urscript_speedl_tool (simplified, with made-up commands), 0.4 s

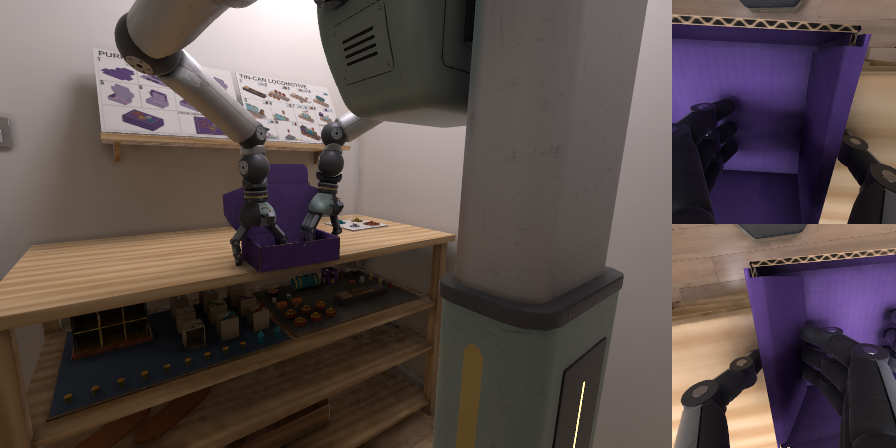R -42 226 930, -12 99 -8, -85 -14 -52, 33, tips 0 -26 145, 23 24 146, 0 24 146, -23 24 147. L -199 241 835, 3 100 2, -86 3 -51, 91, tips 0 55 145, 23 -53 146, 0 -53 146, -23 -54 146. Base. Camera 1059, 0 18 98, 100 -1 0

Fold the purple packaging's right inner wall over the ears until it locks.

right: speedl(in_tool([0.000, -0.013, 0.005, 0.01, 0.01, -0.02]), a=5)
right: rq_move(249)
right: set_thumb([0.000, 0.050, -0.025])
right: set_index([0.000, -0.032, -0.010])
right: set_middle([0.000, -0.033, -0.010])
right: set_ring([0.000, -0.033, -0.009])
left: speedl(in_tool([0.000, -0.001, 0.000, 0.00, 0.00, 0.00]), a=5)
left: rq_move(75)
left: set_thumb([0.000, -0.002, -0.002])
left: set_index([0.000, 0.000, 0.000])
left: set_middle([0.000, 0.000, 0.000])
left: set_ring([0.000, 0.000, 0.000])
set_base([0.000, 0.000, 0.000])
